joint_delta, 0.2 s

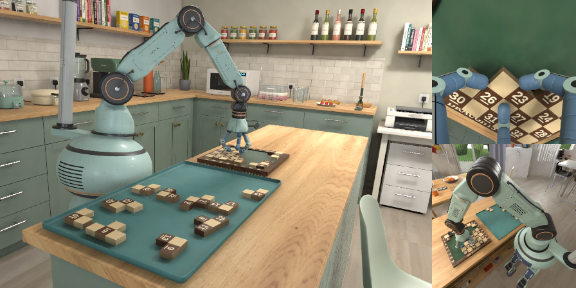R joints 45 36 106 10 34 113, 327 -345 879, 0 2 -100, -97 -24 0, 46, tips 0 -31 132, 26 16 133, -27 15 133. Torso joints 291. Base. Camera -940 -890 1245, 87 44 -24, 46 -89 5

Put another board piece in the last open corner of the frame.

R501491501498508502501t500500500i499500500m500500500 B500500500
